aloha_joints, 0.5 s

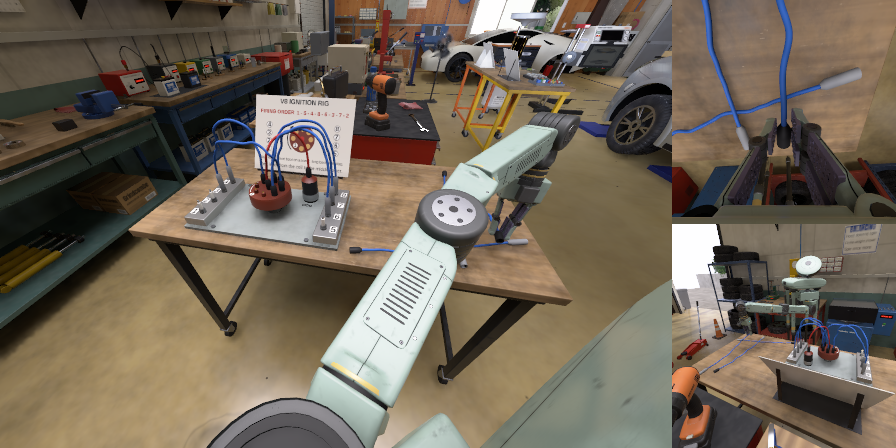R joints 58 102 90 27 78 108 -42, 415 -638 937, -12 12 -99, -71 -70 0, 18. Torso joints 613. Base. Head -29 41. Camera 230 -41 1350, 66 -36 -66, -48 -88 0
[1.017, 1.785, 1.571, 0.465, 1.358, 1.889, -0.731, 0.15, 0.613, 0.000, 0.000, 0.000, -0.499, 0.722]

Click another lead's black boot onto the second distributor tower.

[0.874, 1.947, 1.564, 0.661, 1.453, 1.718, -0.472, 0.00, 0.613, 0.000, 0.000, 0.000, -0.498, 0.722]
